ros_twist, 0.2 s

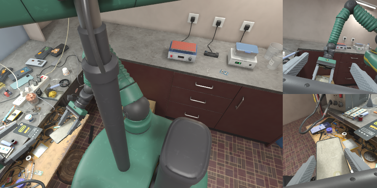R 452 -101 165, 26 79 -55, 95 -30 1, 75. L 469 49 361, -20 -98 -7, -98 20 -5, 110. Base. Camera -107 175 1015, 24 -60 -77, -93 -38 1

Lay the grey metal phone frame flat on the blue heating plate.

right_twist: {linear: {x: -0.030, y: -0.214, z: 0.110}, angular: {x: 0.05, y: -0.01, z: -0.68}}
right_gripper: {position: 0.065}
left_twist: {linear: {x: 0.000, y: -0.002, z: 0.000}, angular: {x: 0.00, y: 0.00, z: 0.00}}
left_gripper: {position: 0.110}
cmd_vel: {linear: {x: 0.000, y: 0.000}, angular: {z: 0.00}}
